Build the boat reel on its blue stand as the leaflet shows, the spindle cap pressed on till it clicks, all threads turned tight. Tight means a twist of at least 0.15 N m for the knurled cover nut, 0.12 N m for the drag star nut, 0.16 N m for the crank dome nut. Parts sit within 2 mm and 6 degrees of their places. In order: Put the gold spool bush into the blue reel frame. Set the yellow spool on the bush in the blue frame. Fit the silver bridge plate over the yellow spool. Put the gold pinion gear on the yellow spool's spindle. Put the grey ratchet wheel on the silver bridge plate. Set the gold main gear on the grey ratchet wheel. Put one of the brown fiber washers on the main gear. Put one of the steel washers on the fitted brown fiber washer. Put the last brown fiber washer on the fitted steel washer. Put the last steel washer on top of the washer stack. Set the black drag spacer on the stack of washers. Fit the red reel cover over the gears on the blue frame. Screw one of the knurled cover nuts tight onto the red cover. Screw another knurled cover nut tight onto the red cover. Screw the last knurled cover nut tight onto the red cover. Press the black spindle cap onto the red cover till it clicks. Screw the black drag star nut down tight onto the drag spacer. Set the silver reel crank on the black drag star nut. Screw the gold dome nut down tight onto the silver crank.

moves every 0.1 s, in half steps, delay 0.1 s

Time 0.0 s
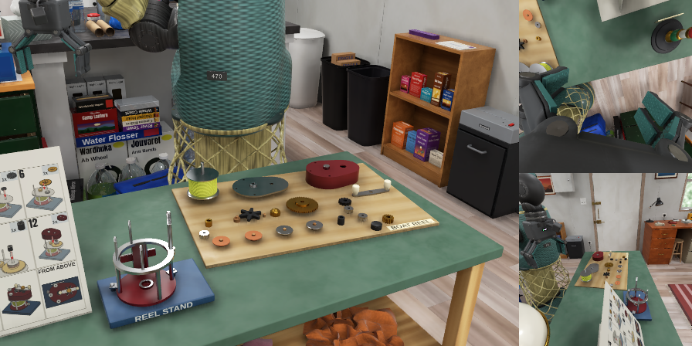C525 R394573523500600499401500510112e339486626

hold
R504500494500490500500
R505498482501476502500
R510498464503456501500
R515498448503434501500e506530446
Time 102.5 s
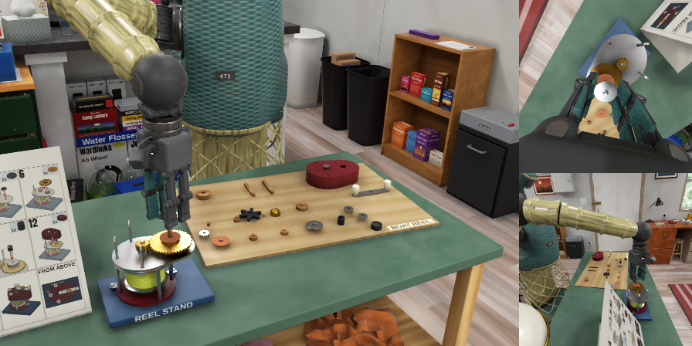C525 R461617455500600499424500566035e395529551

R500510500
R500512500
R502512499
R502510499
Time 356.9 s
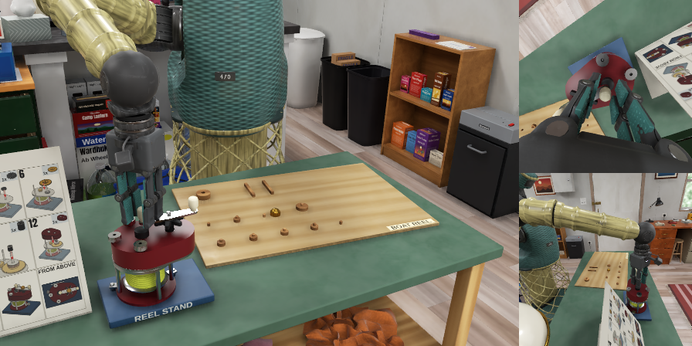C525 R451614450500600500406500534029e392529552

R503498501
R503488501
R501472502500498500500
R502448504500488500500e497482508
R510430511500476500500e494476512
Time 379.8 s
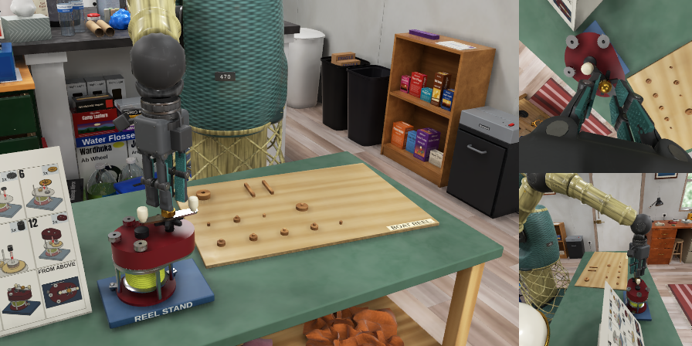C525 R461608455500600499545501589028e439502564

R500500500500392500500e441508488
R500500500500388500500
R498500501500388500500
R501500502500390500500
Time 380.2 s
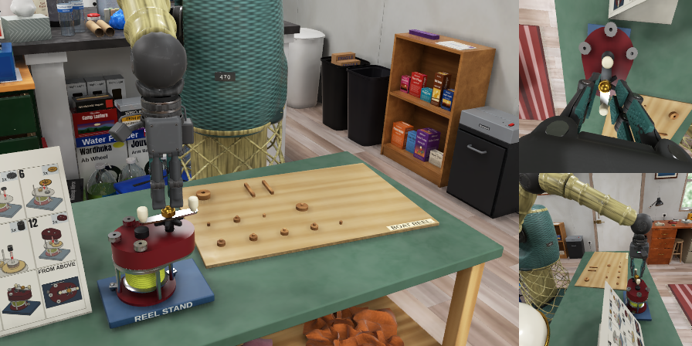C525 R461608455499600499467501594028e429503562

R503500501500390500500e446518488
R500498500500390500500
R500500500500390500500
R501500502500390500500
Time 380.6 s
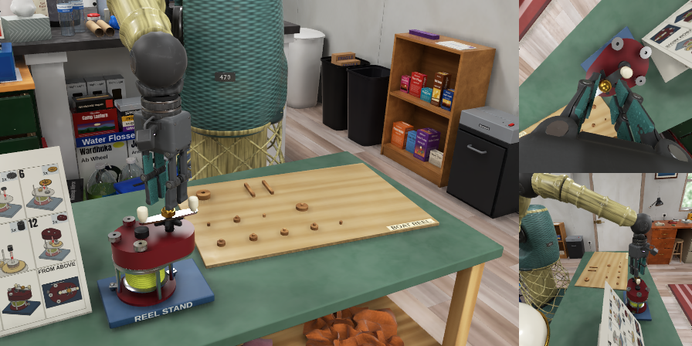C525 R461608455500600498405500531028e416507559

R503500501500388500500e454526486
R500498500500388500500
R500500500501390502500
R502500499500390500500e464530488
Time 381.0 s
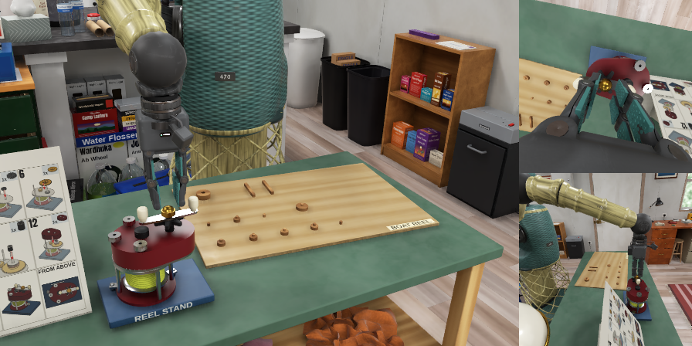C525 R461607455500600499413499451028e407512557

R503500501500390500500
R498500501500390500500
R501500502500390500500e469530490
R503500501500388500500
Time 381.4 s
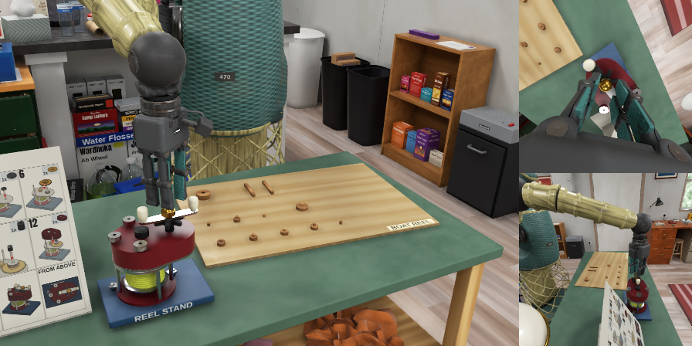C525 R461608455500600499467499406028e402517555

R500500500500388500500
R500500500500390500500e476528491
R501498502500392500500
R500500500500398500500
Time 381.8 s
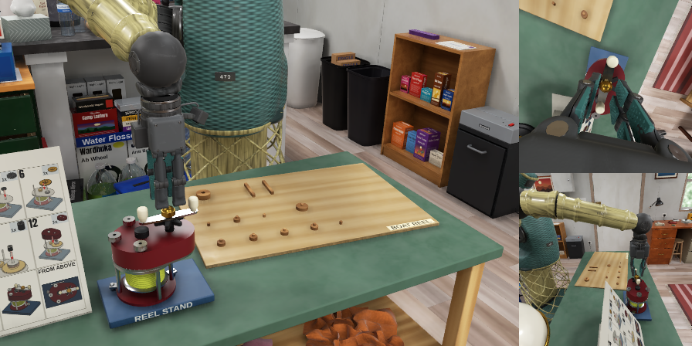C525 R461607455500600499547499412028e396523553

R502506499500422500500e486526493
R502512499500450500500
R500526500500476500500
R500530500
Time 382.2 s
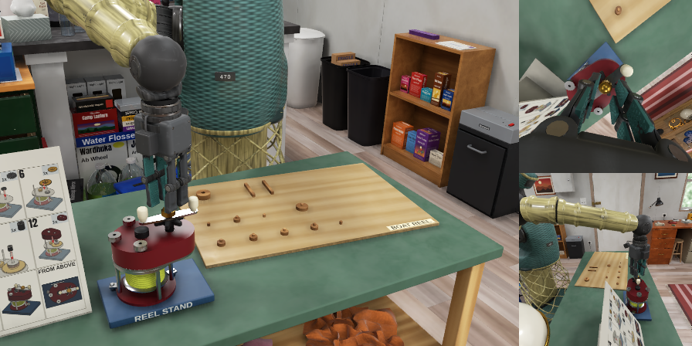C525 R461610455500600500584500447028e393529552

R501524502
R501512502
hold
hold
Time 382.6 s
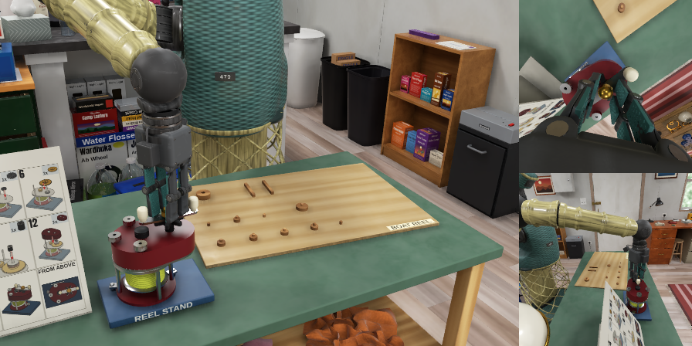C525 R461614455500600500585500447028e393530551

R502498499500500500481
hold
hold
R501500502
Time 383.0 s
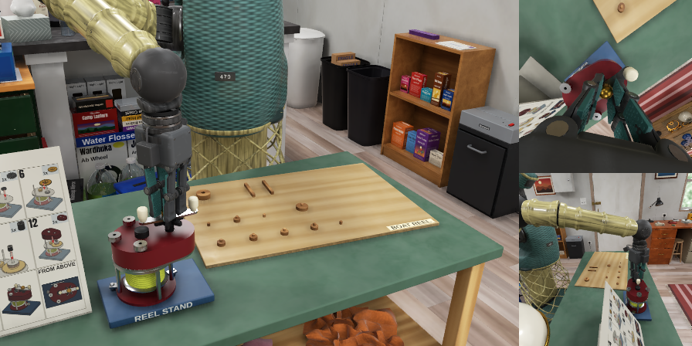C525 R461614455500600500585500447018e393530551

R501500502500508500500
R501500502500544500500
R501500502500582500500e511482504
R501500502500602500500
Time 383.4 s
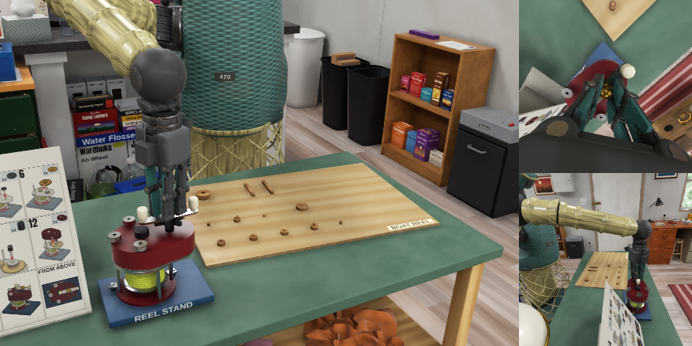C525 R461614455500600499564499423018e394528551

R501500502500608500500e519476507
R501500502500608500500
R501500502500610500500
R501500502500612500500e526472508
